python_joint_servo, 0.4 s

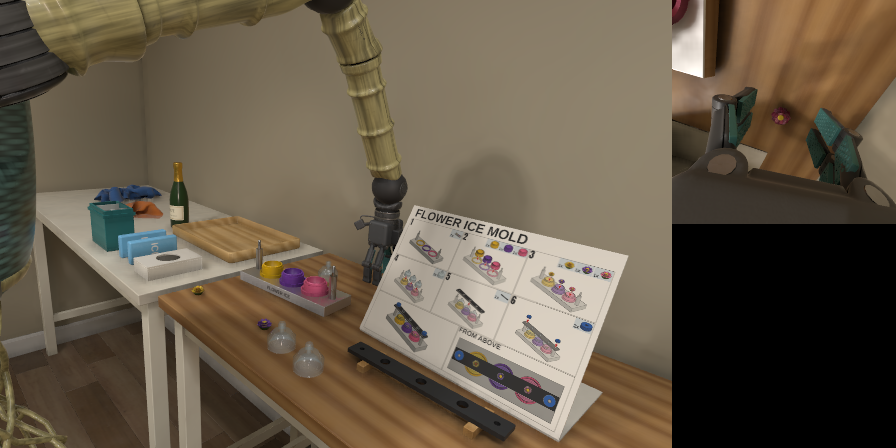R joints 114 15 -3 83 -6 -30 -87, 815 -404 58, 1 0 -100, 98 -21 1, 76. Torso joints 824. Base. Camera -172 -769 451, 86 44 -25, 47 -88 6
arm.servo_j([1.995, 0.254, -0.056, 1.452, -0.099, -0.525, -1.527])
arm.gripper.move(0.076)
torso.move(0.824)
base.move(0.000, 0.000, 0.000)

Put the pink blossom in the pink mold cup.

arm.servo_j([1.966, 0.257, -0.050, 1.437, -0.101, -0.513, -1.526])
arm.gripper.move(0.047)
